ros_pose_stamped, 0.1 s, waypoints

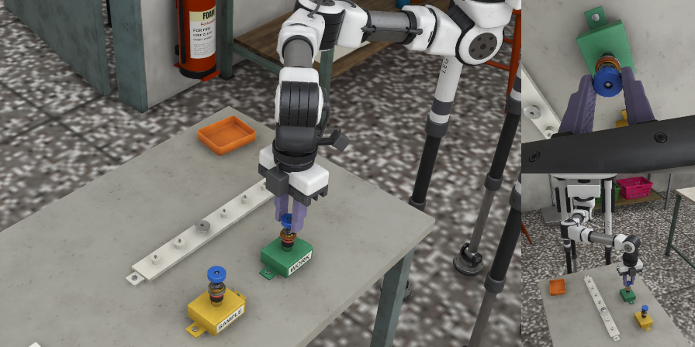R 799 242 97, 0 1 -100, -26 97 1, 27. Base. Camera 1287 1010 909, -38 -68 -62, -89 46 4
pose: {position: {x: 0.7992, y: 0.2418, z: 0.0967}, orientation: {x: -0.131, y: 0.991, z: 0.004, w: 0.001}}
gripper: {position: 0.0266}
base: {forward: 0.0000, left: 0.0000, turn_left: 0.000}

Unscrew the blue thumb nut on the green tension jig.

pose: {position: {x: 0.7997, y: 0.2405, z: 0.0965}, orientation: {x: -0.338, y: 0.941, z: 0.004, w: 0.006}}
gripper: {position: 0.0366}
base: {forward: 0.0007, left: -0.0001, turn_left: 0.000}
